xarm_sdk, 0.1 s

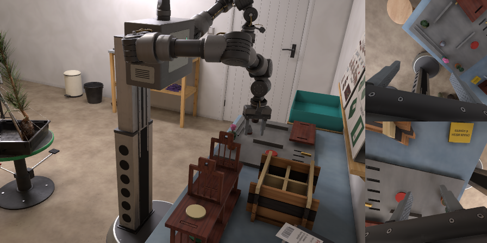R 520 -29 169, -1 -1 -100, -90 -44 1, 60. L 360 359 424, 0 0 -100, 50 -87 0, 110. Base. Camera 695 -1258 732, -36 84 -40, 91 40 4
right.set_servo_cartesian([519.8, -29.1, 168.8, 179.4, -0.3, -64.1])
right.set_gripper_position(460)
left.set_servo_cartesian([359.6, 359.0, 424.0, 179.9, 0.0, 29.9])
left.set_gripper_position(850)
base.move(0.0, 0.0, 0.0)

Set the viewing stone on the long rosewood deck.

right.set_servo_cartesian([523.4, 15.8, 134.9, 179.9, -0.4, -61.8])
left.set_servo_cartesian([359.7, 359.3, 423.9, 179.9, 0.0, 29.9])
